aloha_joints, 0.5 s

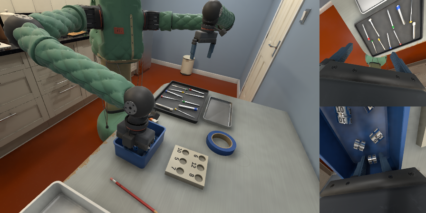R joints 91 31 -102 68 -91 80 -87, 994 -248 20, 6 -9 -99, 82 57 0, 36. L joints 99 54 -86 115 99 -98 62, 691 244 237, 0 0 -100, 0 -100 0, 110. Torso joints 594. Camera 1315 -370 463, -70 44 -56, 47 88 10
[1.721, 0.948, -1.497, 2.011, 1.726, -1.707, 1.077, 1.00, 1.585, 0.543, -1.776, 1.183, -1.597, 1.391, -1.522, 0.33, 0.594]

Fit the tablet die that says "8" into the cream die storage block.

[1.721, 0.947, -1.497, 2.010, 1.726, -1.707, 1.076, 1.00, 1.586, 0.544, -1.776, 1.183, -1.596, 1.393, -1.522, 0.00, 0.594]
